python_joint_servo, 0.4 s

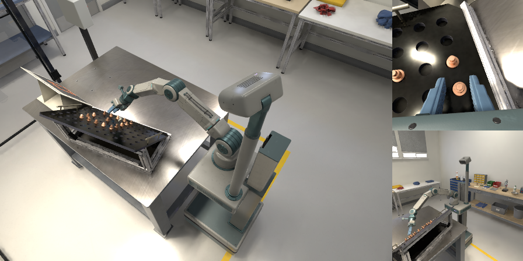R joints 4 63 11 62 56 30 147, 844 134 106, 54 54 -64, -1 -76 -65, 35. Torso joints 590. Base. Camera -199 626 1284, 35 -47 -81, -81 -59 -1
arm.servo_j([0.078, 1.105, 0.196, 1.085, 0.975, 0.531, 2.559])
arm.gripper.move(0.035)
torso.move(0.590)
base.move(0.000, 0.000, 0.000)

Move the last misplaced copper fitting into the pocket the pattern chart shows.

arm.servo_j([0.119, 0.945, 0.293, 1.303, 1.041, 0.448, 2.446])
